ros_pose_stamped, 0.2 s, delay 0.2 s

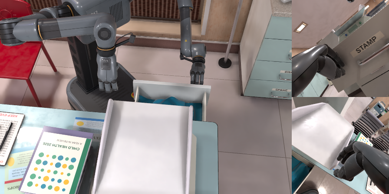R 509 -232 1017, -20 21 -96, 68 -67 -29, 28, tips 17 24 124, 26 69 125, 6 69 125, -15 69 121. L 531 205 638, 53 -53 -66, -46 47 -75, 5, tips 17 -36 123, 24 -57 124, 6 -58 125, -14 -58 121. Camera 1233 -654 2050, -46 37 -81, 63 78 -1
right_pose: {position: {x: 0.5093, y: -0.2317, z: 1.0170}, orientation: {x: -0.913, y: -0.381, z: 0.052, w: 0.138}}
right_gripper: {position: 0.0283}
right_thumb: {thumb_x: 0.0171, thumb_y: 0.0243, thumb_z: 0.1237}
right_index: {index_x: 0.0255, index_y: 0.0692, index_z: 0.1246}
right_middle: {middle_x: 0.0056, middle_y: 0.0689, middle_z: 0.1246}
right_ring: {ring_x: -0.0146, ring_y: 0.0695, ring_z: 0.1213}
left_pose: {position: {x: 0.5315, y: 0.2050, z: 0.6379}, orientation: {x: -0.347, y: 0.842, z: -0.382, w: 0.158}}
left_gripper: {position: 0.0052}
left_thumb: {thumb_x: 0.0166, thumb_y: -0.0357, thumb_z: 0.1235}
left_index: {index_x: 0.0244, index_y: -0.0572, index_z: 0.1243}
left_middle: {middle_x: 0.0056, middle_y: -0.0578, middle_z: 0.1246}
left_ring: {ring_x: -0.0136, ring_y: -0.0580, ring_z: 0.1210}

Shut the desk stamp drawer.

right_pose: {position: {x: 0.5095, y: -0.2317, z: 1.0166}, orientation: {x: -0.913, y: -0.381, z: 0.052, w: 0.138}}
right_gripper: {position: 0.0286}
right_thumb: {thumb_x: 0.0172, thumb_y: 0.0243, thumb_z: 0.1237}
right_index: {index_x: 0.0259, index_y: 0.0699, index_z: 0.1245}
right_middle: {middle_x: 0.0056, middle_y: 0.0690, middle_z: 0.1247}
right_ring: {ring_x: -0.0148, ring_y: 0.0686, ring_z: 0.1212}
left_pose: {position: {x: 0.5843, y: 0.1523, z: 0.6285}, orientation: {x: -0.348, y: 0.842, z: -0.380, w: 0.157}}
left_thumb: {thumb_x: 0.0164, thumb_y: -0.0359, thumb_z: 0.1233}
left_index: {index_x: 0.0241, index_y: -0.0574, index_z: 0.1243}
left_middle: {middle_x: 0.0056, middle_y: -0.0580, middle_z: 0.1241}
left_ring: {ring_x: -0.0139, ring_y: -0.0581, ring_z: 0.1209}
